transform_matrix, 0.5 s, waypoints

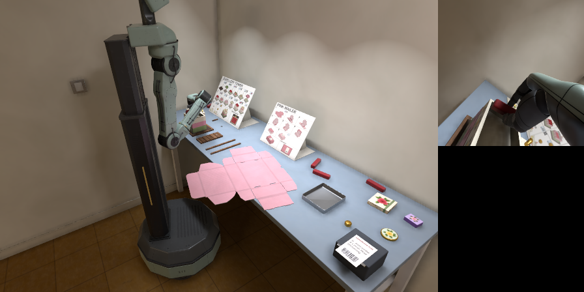R 190 360 143, -10 45 -89, -30 84 46, 8, tips 20 38 149, 21 77 150, 8 54 78, -14 50 70. Base. Camera 149 -1343 824, 11 86 -50, 99 -15 -5
matrix: -0.948 -0.302 -0.103 0.190 -0.316 0.837 0.446 0.360 -0.049 0.455 -0.889 0.143; gripper: 0.008; thumb: 0.020 0.038 0.149; index: 0.021 0.077 0.150; middle: 0.008 0.054 0.078; ring: -0.014 0.050 0.070
base: 0.000 0.000 0.000

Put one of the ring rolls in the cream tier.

matrix: -0.949 -0.280 -0.147 0.190 -0.316 0.847 0.427 0.360 0.004 0.451 -0.892 0.130; gripper: 0.000; thumb: 0.020 0.045 0.147; index: 0.022 0.070 0.149; middle: 0.008 0.053 0.078; ring: -0.014 0.050 0.069
